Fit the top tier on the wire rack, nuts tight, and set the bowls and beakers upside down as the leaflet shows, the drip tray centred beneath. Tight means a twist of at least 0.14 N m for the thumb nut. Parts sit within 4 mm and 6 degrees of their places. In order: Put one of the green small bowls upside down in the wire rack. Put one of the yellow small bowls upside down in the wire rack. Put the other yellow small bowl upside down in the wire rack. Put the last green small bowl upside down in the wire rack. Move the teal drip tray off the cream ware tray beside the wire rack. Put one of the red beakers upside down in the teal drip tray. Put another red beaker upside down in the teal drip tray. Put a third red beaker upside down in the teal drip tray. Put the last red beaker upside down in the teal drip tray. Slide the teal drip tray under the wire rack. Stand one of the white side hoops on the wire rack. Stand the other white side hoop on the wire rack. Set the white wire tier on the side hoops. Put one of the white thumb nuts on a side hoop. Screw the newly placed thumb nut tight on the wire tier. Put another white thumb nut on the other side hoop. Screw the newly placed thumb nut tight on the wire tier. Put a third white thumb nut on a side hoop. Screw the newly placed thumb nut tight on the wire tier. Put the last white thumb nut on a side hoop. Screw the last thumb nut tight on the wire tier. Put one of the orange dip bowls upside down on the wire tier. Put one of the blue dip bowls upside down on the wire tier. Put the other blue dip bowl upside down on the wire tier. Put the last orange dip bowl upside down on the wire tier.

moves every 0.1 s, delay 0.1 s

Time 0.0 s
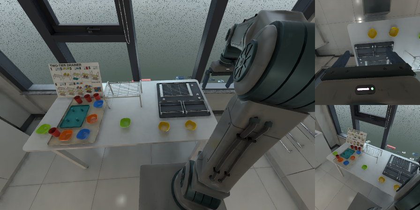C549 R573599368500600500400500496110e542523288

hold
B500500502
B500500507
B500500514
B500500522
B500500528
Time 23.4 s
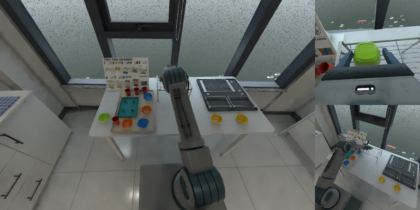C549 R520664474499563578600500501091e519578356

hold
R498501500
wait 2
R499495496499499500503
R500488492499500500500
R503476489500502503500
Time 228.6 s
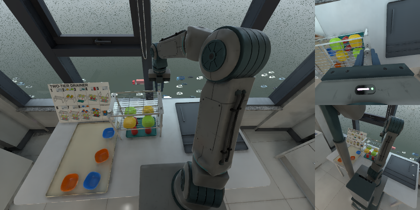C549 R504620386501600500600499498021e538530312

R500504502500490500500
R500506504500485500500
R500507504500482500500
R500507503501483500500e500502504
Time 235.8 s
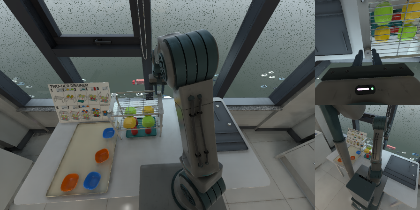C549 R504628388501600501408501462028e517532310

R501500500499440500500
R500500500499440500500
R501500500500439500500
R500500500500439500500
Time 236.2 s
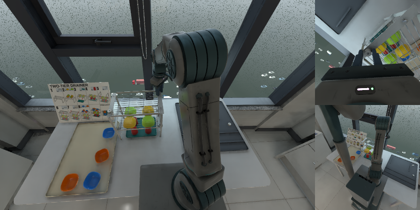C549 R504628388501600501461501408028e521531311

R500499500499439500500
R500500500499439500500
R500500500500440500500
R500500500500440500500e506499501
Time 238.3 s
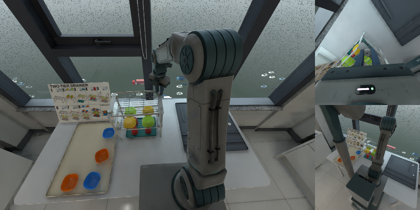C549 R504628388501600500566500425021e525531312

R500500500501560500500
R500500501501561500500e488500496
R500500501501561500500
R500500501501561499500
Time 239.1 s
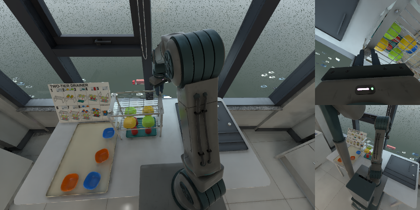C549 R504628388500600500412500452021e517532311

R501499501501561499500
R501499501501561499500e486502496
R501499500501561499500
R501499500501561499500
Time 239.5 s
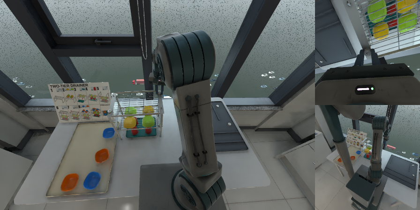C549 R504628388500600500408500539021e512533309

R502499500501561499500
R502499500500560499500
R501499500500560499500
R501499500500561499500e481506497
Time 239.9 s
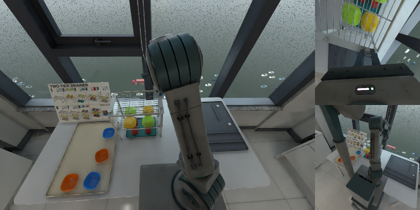C549 R505628388500600500473500596021e507534308

R501499500501561499500
R500499500501561499500
R500499500501561500500
R500499500501560500500
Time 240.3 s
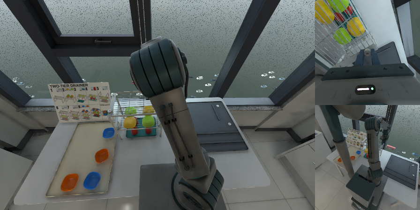C549 R505628388500600500559499581021e499537307

R500499500501560500500
R500499500501561499500e474514498
R500500500501553499500e466520499
R500500500501531499500
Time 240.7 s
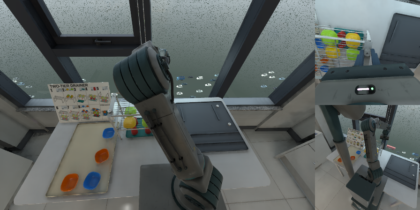C549 R505628388500600500600500497021e488543307

hold
R501499500500501500500
hold
hold
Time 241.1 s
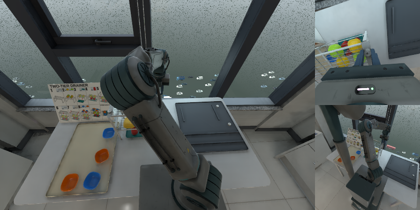C549 R505628388501600500599500488021e486544307

hold
hold
hold
R501498499
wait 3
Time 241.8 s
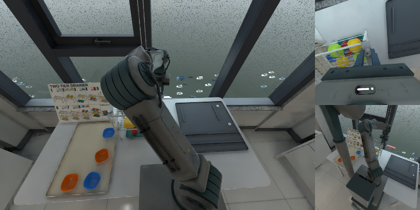C549 R505628388500600501599500488021e486544306

R501499500500500500510
R501499500500500500507
R500499500
hold
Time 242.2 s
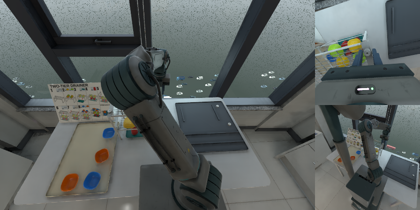C549 R505627388500600501599500488028e486544307

R500500500500493499500
R500500500500470499500
R501500500499450500500
R501499500499441500500
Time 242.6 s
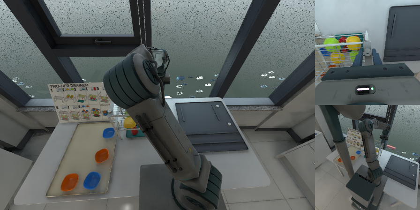C549 R505627388501600500596499528028e490541307

R501499500499440500500e520489501
R500500500499439500500
R500500500499439500500
R501500500499439501500
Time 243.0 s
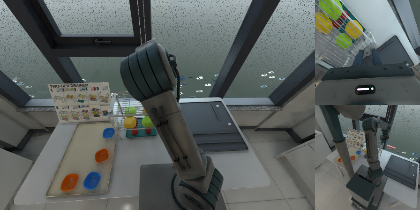C549 R505627388501600500538499592028e499537307

R501499500499440500500
R500499500500440500500
R499500500500439500500
R501500500499439500500
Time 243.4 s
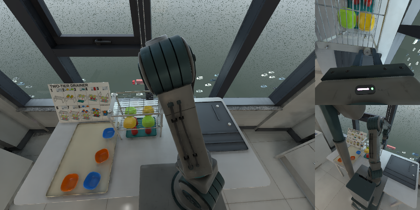C549 R505627388501600501452500588028e507534308

R501500500499440500500e511498503
R500500500499440500500
R500500500499439500500
R501500500499439500500
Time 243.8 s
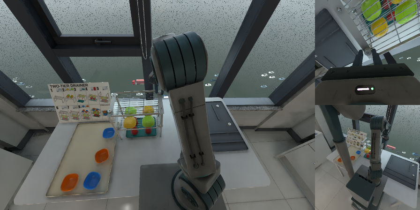C549 R505627388501600500401501517028e513533309

R501500500499440500500
R500500500500440500500
R500500500500439500500
R500500500499439500500
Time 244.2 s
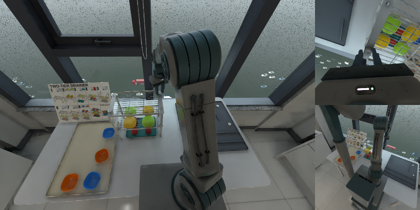C549 R505627388501600501433501426028e518532310

R500499500499439500500e507499502
R500500500499440500500
R500500499500440500500
R501500500500439500500
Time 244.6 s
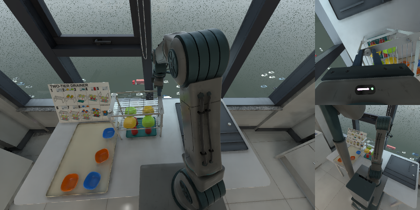C549 R505628388501600500505500400028e522531311

R501499500500439500500
R500500500499439500500
R500500500499439500500
R500500500499440500500
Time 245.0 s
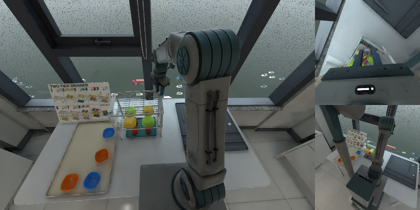C549 R505627388501600500587499452028e526531312

R500500500500447500500e505500501
R500500500500469501500
hold
R501500500500499500500
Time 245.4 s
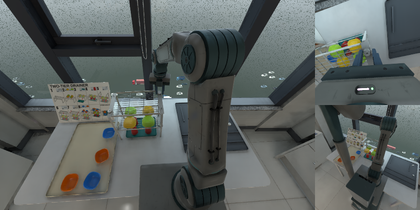C549 R505627388501600500599499488028e528531313

R500500500
hold
hold
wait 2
R500501500
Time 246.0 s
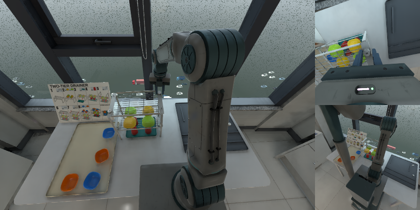C549 R505627388501600500599499488028e528531313

hold
hold
hold
R500499500500500500473
hold
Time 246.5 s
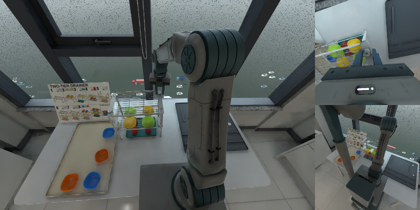C549 R505628388501600500599499488021e528531313

hold
hold
R500500500500507500500
R500500500500530500500
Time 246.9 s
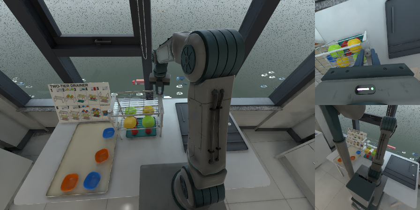C549 R505628388501600500599499484021e527531313

R500500500501551500500
R500500500501559500500
R500500500501560500500
R500500501500561500500
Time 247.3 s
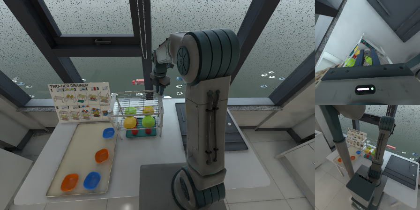C549 R505628388501600500547500412021e524531312

R500500501501561500500
R500500501501561500500
R500500501501561500500
R500500501501561500500e487501496
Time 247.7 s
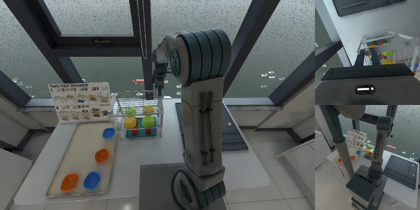C549 R505628388501600499460500408021e520532312

R500500501502560500500
R500500501502560499500
R501500501501561499500
R501500502501561499500
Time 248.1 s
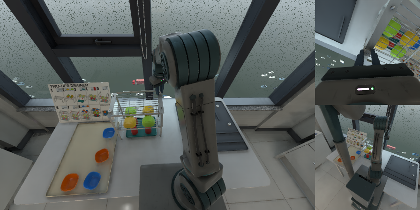C549 R505628388500600500404500473020e516532310

R501500502501561499500
R501500501501561499500
R502500501501561499500
R502499501501561499500e484503496
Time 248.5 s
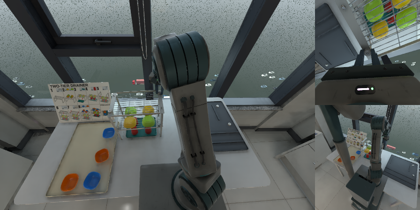C549 R505628388500600500413500549020e511533309

R502499501501561499500
R501499501501561499500
R501499500501560499500
R501499500500560499500
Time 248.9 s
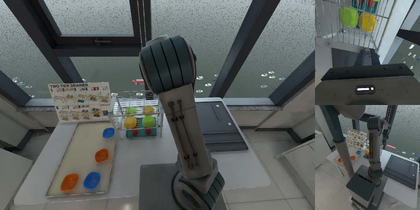C549 R505628388500600501484500599020e504535308

R501499500500561499500e480508498
R501499500501561499500
R501499500501561499500
R501499500501561500500
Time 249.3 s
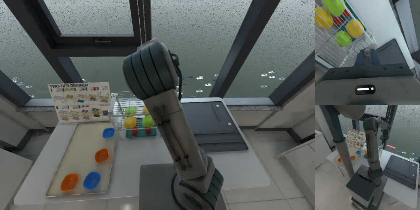C549 R505628388501600500568500574020e496538307

R501500500501561500500e476512497
R501500499501560499500
R500499499501553499500e473517498
R500500500501531499500
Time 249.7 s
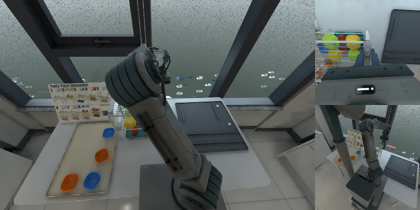C549 R505628388500600500600500498020e486544307

R500500500500511499500
R500500500500502500500
hold
R500500500500502500505e496503500
R500500500500508500500e488509501
